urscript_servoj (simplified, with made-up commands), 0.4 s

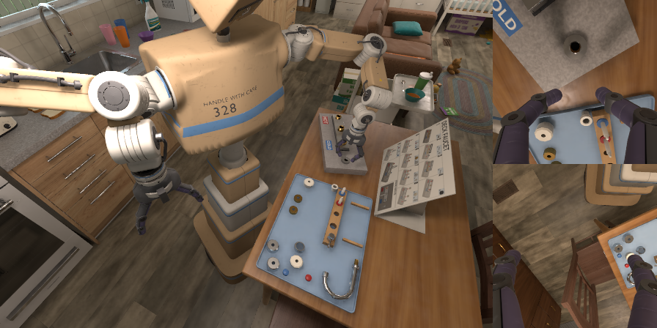R joints 150 49 -129 127 -76 34 69, 296 -337 1163, 0 0 -100, 0 100 0, 126, tips 0 -74 146, 0 74 147. L joints 68 68 -96 108 -67 -16 -34, 284 420 870, 0 0 -100, 95 32 0, 40, tips 0 33 146, 0 -23 147. Torso joints 596. Base. Camera 633 -340 1663, -55 36 -76, 57 82 -2
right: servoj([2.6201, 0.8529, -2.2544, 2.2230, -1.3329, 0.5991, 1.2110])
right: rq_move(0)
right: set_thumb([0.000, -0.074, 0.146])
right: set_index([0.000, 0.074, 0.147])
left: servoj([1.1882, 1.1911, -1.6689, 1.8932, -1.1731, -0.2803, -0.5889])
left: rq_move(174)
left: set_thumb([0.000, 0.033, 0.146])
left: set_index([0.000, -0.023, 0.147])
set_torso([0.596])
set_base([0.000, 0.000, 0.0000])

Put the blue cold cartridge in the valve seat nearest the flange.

right: servoj([2.6228, 0.8545, -2.2537, 2.2245, -1.3341, 0.6010, 1.2110])
left: servoj([1.2322, 0.8578, -1.6252, 1.6673, -1.2752, -0.2552, -0.3813])
left: rq_move(221)
left: set_thumb([0.000, 0.021, 0.145])
left: set_index([0.000, -0.015, 0.145])
set_base([0.000, 0.000, 0.0001])
